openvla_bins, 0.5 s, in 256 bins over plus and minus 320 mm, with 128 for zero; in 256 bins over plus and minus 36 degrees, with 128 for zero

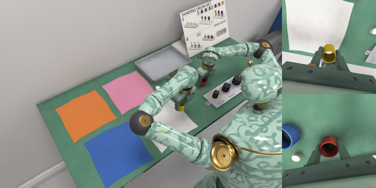R 371 -74 1289, 0 65 76, 82 -44 38, 45. L 195 58 1050, 0 65 76, 81 -44 38, 36. Base. Camera 958, 0 -65 -76

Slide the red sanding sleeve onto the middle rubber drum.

130 113 109 128 128 128 95 128 128 128 128 128 128 74 128 128 128
